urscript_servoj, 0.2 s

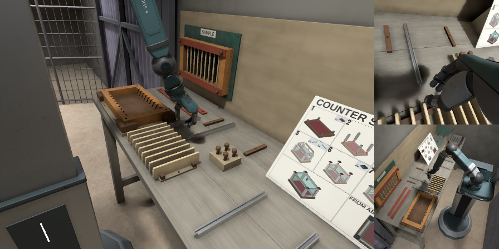R joints 109 57 105 -5 36, -80 -506 92, 38 2 -93, -71 -64 -30, 18, tips 15 30 125, 21 63 125, 4 64 125. Torso joints 870. Base. Camera -682 -106 482, 71 -50 -49, -56 -83 3
servoj([1.8998, 0.9921, 1.8368, -0.0890, 0.6237])
rq_move(207)
set_thumb([0.015, 0.030, 0.125])
set_index([0.021, 0.063, 0.125])
set_middle([0.004, 0.064, 0.125])
set_torso([0.870])
set_base([0.000, 0.000, 0.0000])

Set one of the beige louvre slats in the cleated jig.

set_thumb([0.015, 0.030, 0.124])
set_base([0.021, -0.001, -0.0742])
